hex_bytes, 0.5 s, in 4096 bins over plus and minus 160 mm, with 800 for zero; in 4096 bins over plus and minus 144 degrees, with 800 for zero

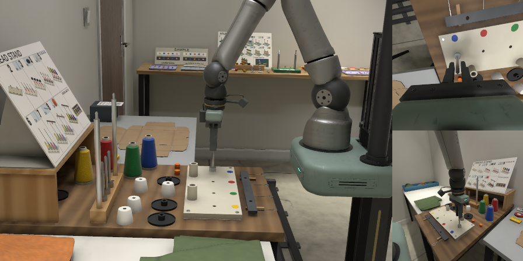R 65 450 1451, 0 100 0, -9 0 -100, 15. Camera 1353, 1 27 96, 100 -2 0

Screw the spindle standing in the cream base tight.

7FF7FF7FD801800741FF8
